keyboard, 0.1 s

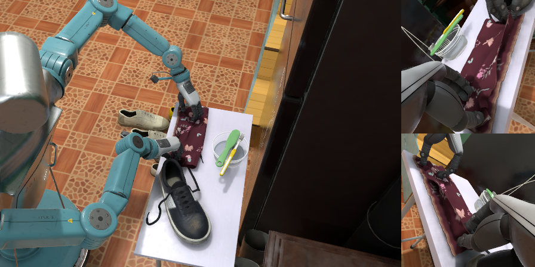R -15 1186 812, 21 97 11, 86 -24 45, 0, tips 15 40 125, 22 49 125, 6 49 126. L 32 1191 1012, 0 100 0, -72 0 70, 35, tips 15 -22 124, 20 -75 124, 4 -70 125. Camera 1807, 5 79 61, 100 -6 0

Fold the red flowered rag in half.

L> w1
